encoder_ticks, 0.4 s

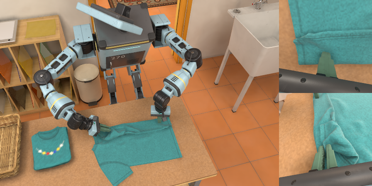R joints 105 56 -96 88 -42 50 -82, 543 -211 825, 5 79 -61, 100 -6 0, 7. L joints 124 21 -110 84 -84 72 -137, 558 101 816, 0 0 -100, -31 -95 0, 0. Torso joints 372. Base. Camera 1370 -240 2048, -64 17 -75, 26 97 0
3247,2686,960,3049,1571,2621,1116,7,3455,2285,799,3002,1090,2872,494,0,372,0,0,2048

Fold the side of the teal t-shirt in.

3247,2695,958,3066,1568,2616,1123,0,3453,2285,798,3001,1090,2871,493,0,372,0,0,2048
